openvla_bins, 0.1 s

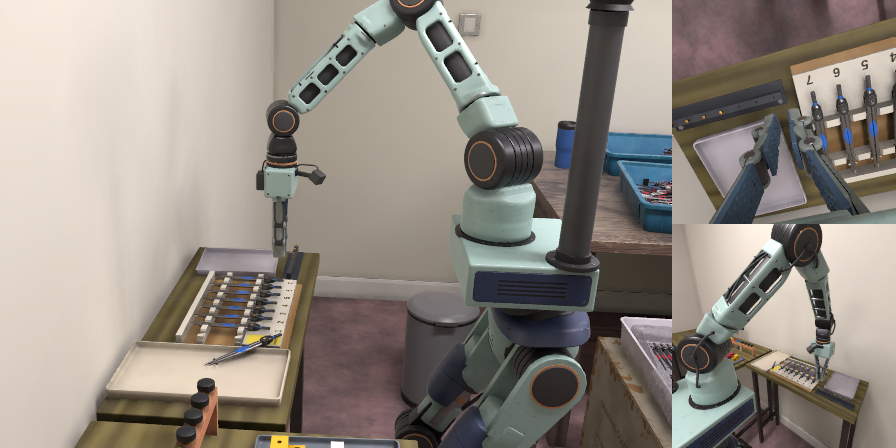R -121 49 1633, -4 94 33, -5 32 -94, 13. Base. Camera 1471, 4 -94 -33

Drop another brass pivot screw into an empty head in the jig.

132 125 146 128 128 128 24 128 128 128
